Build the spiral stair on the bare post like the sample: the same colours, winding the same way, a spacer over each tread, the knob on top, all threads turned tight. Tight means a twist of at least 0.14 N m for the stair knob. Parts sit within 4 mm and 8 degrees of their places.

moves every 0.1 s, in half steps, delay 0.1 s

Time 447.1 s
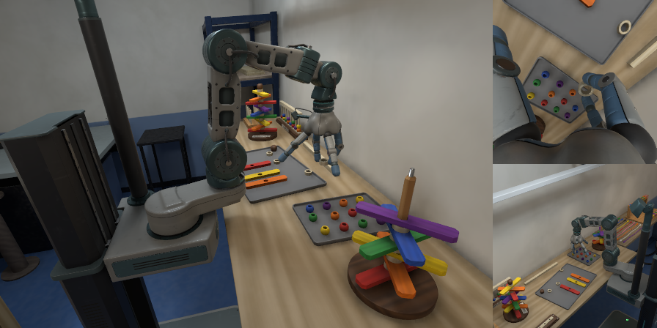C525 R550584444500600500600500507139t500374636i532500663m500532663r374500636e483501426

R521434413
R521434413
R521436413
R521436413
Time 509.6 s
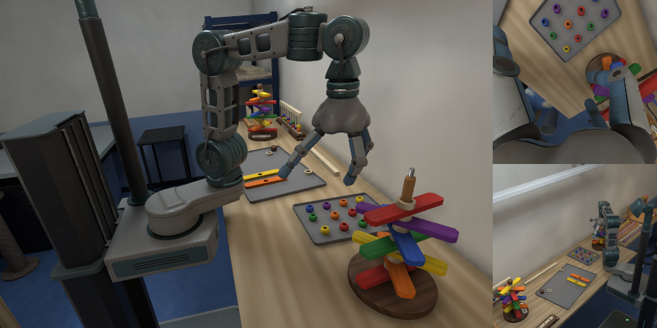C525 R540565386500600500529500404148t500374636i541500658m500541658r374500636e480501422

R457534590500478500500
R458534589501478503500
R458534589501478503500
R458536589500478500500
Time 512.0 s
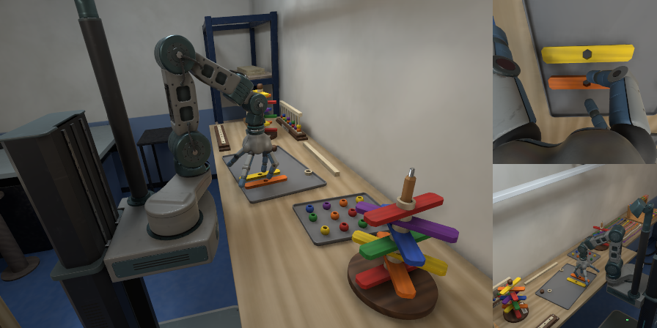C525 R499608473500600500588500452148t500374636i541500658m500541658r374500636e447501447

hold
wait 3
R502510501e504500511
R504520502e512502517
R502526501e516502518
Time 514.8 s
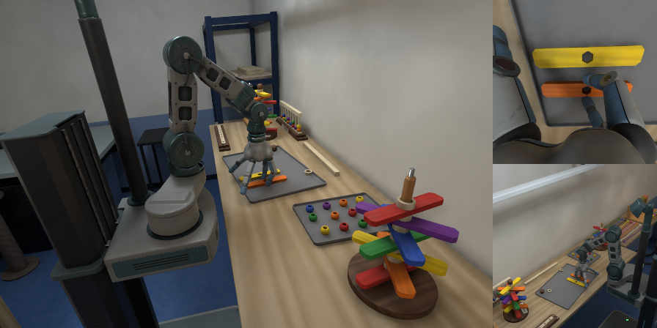C525 R500615474500600500588500452140t500374636i532500662m500532662r374500636e451501452

hold
hold
hold
Rm500496500
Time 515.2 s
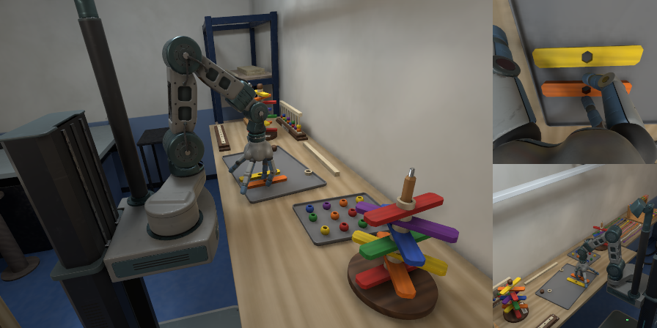C525 R500615474501600500588499452140t500374636i532500663m500532663r374500636e451501452

Ri497500500
R500502500
R500500500
hold
R500500500
R498498499
R500494500
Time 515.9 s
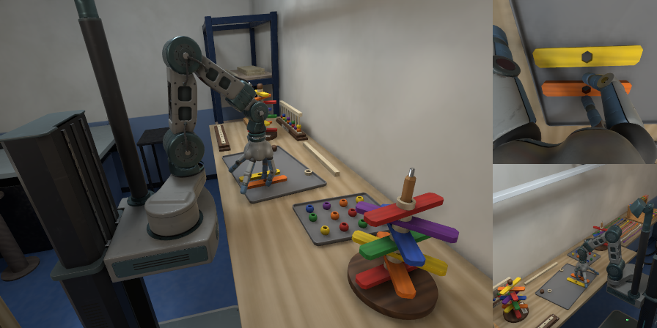C525 R500615474500600500588500452140t500374636i532500664m500532664r374500636e451501452

R500486500
R500482500
R500482500
R500488500
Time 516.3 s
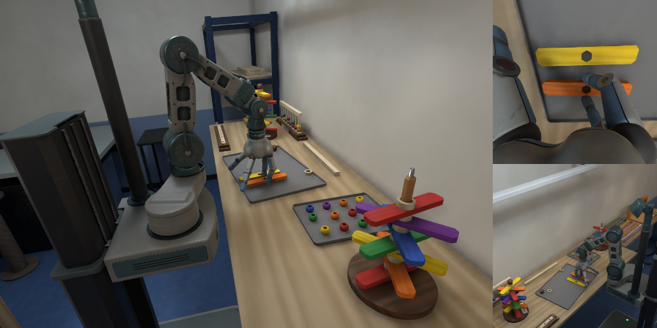C525 R500612474500600500588500452139t500374636i533500664m500532664r374500636e449501451

R500494500
hold
hold
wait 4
R502482496
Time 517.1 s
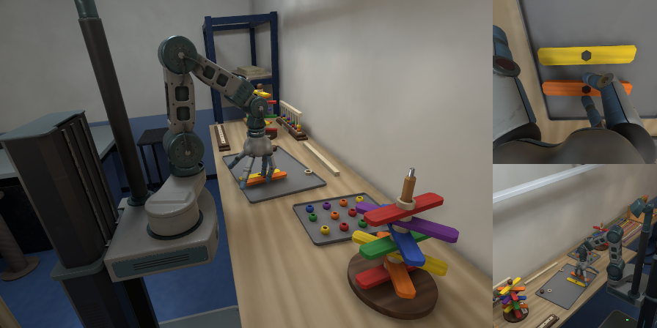C525 R500611474500600500588500452139t500374636i533500664m500532664r374500636e448501450

R506464492500498500500
R518446471500492500500
R531436448500484500500
R542430429500480500500
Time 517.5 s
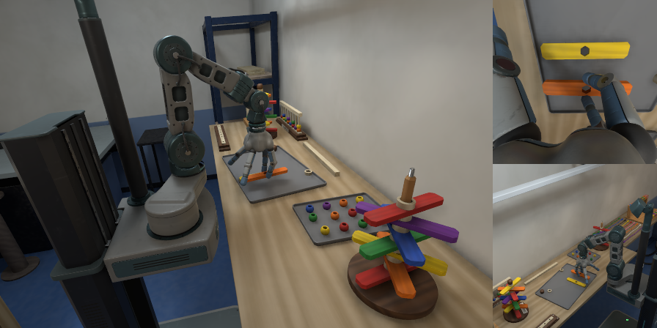C525 R501604471500600500589500454139t500374636i533500664m500532664r374500636e445501448

R548430421500478500500
R550432418500478500500
R551432416499478502500
R551432416499478502500
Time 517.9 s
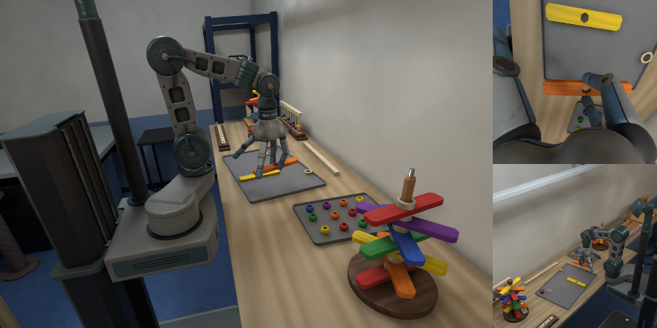C525 R511590456501600501595500469139t500374636i533500664m500532664r374500636e443501444

R553432417498478499500
R553434417498478499500
R552434418498478499500
R552434418499476502500
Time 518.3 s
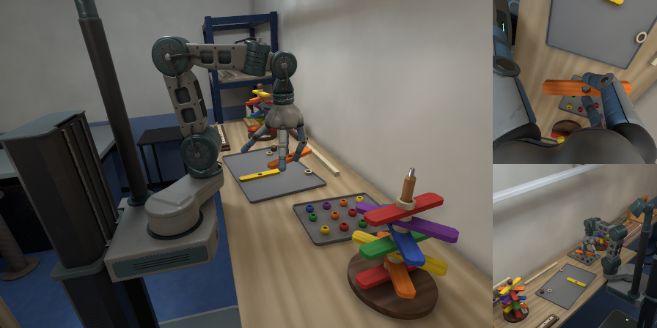C525 R521575438501600500599500484139t500374636i533500664m500532664r374500636e450501442

R552432418499476502500e561496483
R552432418500478500500
R552434418498478499500
R554436415500478500500
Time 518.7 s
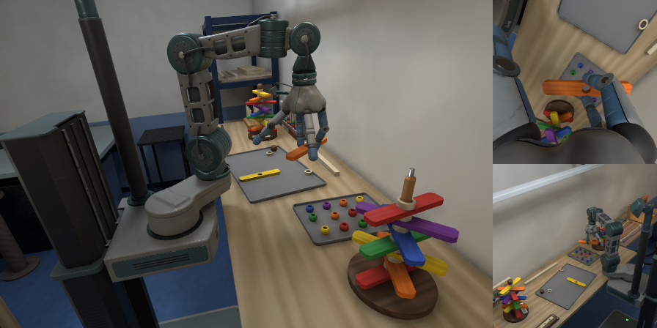C525 R532561422500600500600500501139t500374636i533500664m500532664r374500636e462500438

R556438414500478500500
R558444415500476500500
R558452410500476500500
R561462405500476500500
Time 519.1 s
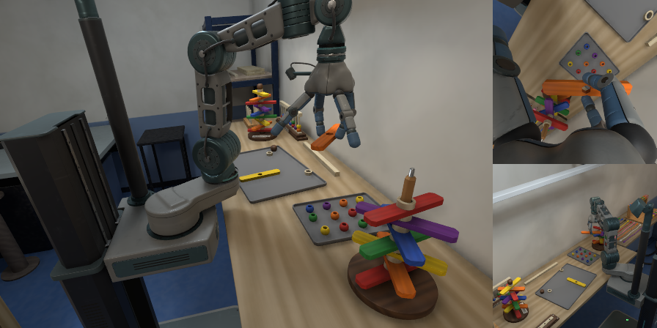C525 R543548404500600500598500518139t500374636i533500664m500532664r374500636e478501428

R564472402501476498500
R565482400501476498500
R567490401501476498500
R567500401498476499500
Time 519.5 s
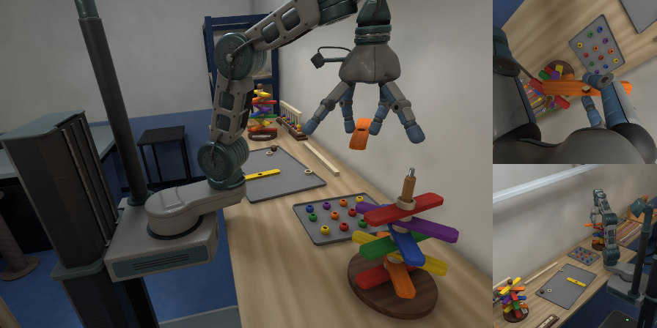C525 R555541384500600501594500535139t500374636i533500664m500532664r374500636e496504412

R566510403498476499500
R560514411501480498500
R552514423501482498500
R539512445501488498500
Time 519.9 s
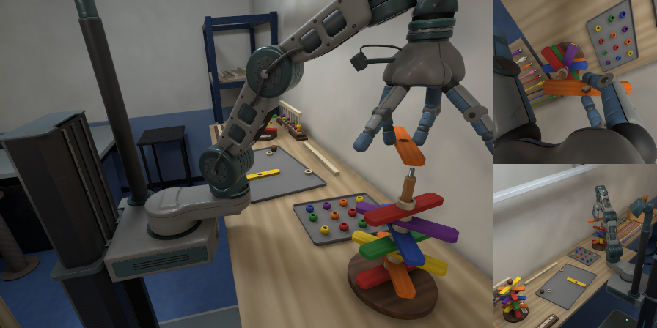C525 R568542364499600500587501550139t500374636i533500664m500532664r374500636e512512393

R524508467501492498500e520518449
R510502487e501500474
Re495496491
hold
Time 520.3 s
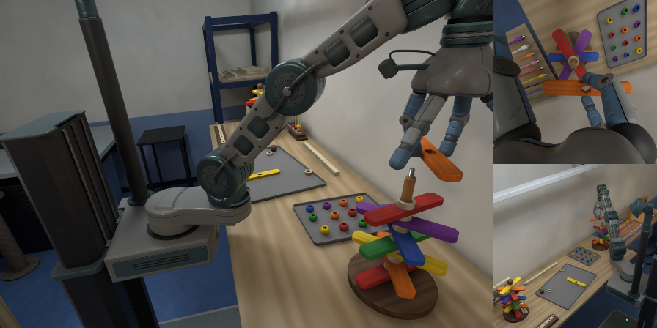C525 R574544356500600500583500556139t500374636i533500664m500532664r374500636e518517381

hold
R501500498
hold
hold
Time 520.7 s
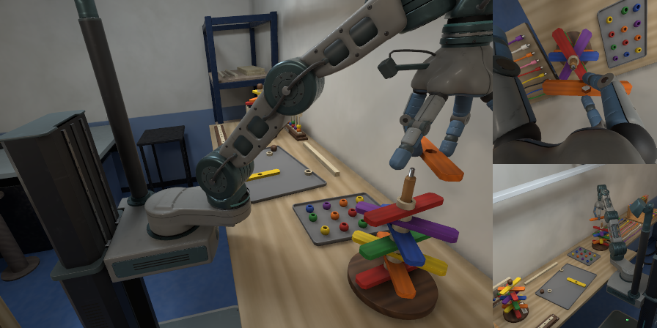C525 R574543356500600501583500556139t500374636i533500664m500532664r374500636e518517381

hold
hold
R487502494
R473504487500498500500
R458504482
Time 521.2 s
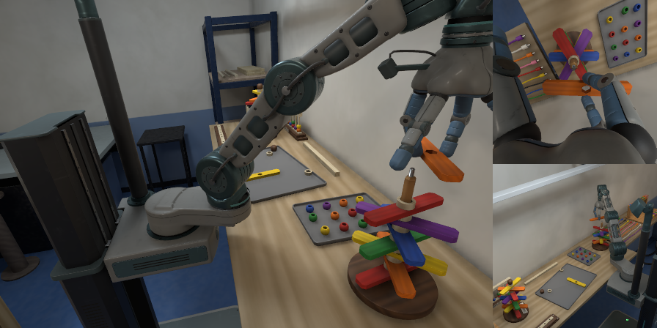C525 R573544355500600501583500556139t500374636i533500664m500532664r374500636e517516382

R455506479498498499500
R466516484497498501500
R481526493
R494528499
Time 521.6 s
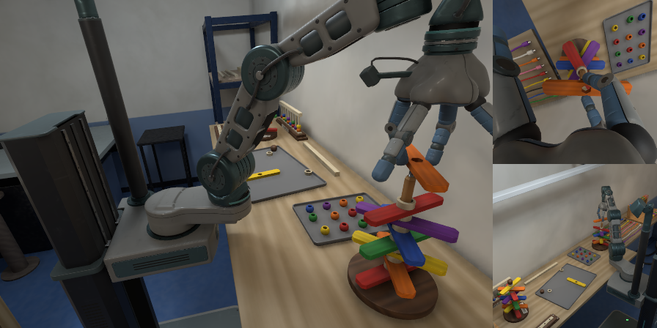C525 R565546352500600500582500557139t500374636i533500664m500532664r374500636e508510385

R498524499500500500500
R500520500
R500516500
R500510500
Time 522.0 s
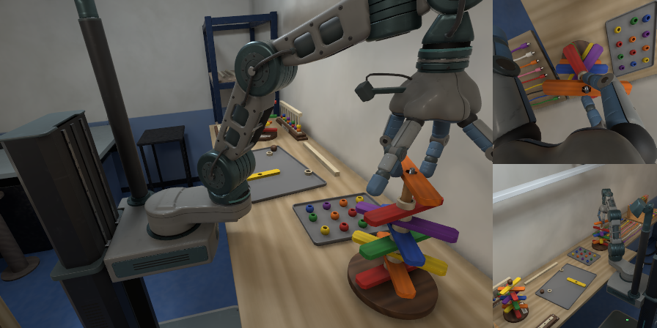C525 R564551351500600500582500557139t500374636i533500664m500532664r374500636e506508388

hold
hold
hold
R500510500
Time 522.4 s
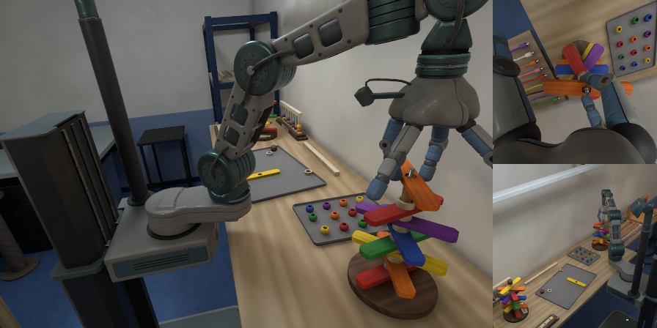C525 R564552351500600500582500557139t500374636i532500664m500532664r374500636e505508388

R500522500
R500534500
R500540500
R500534500
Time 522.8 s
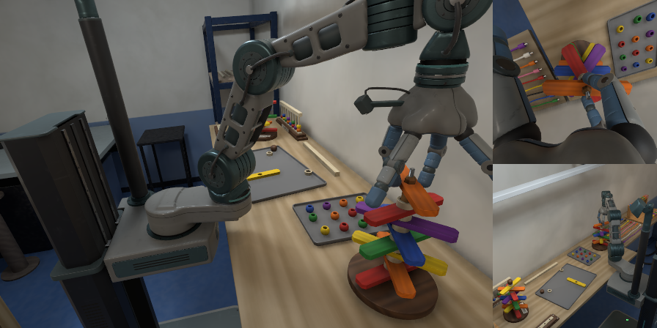C525 R564557351500600500582500557139t500374636i533500664m500532664r374500636e505508389

R500522500
hold
R500502500
hold
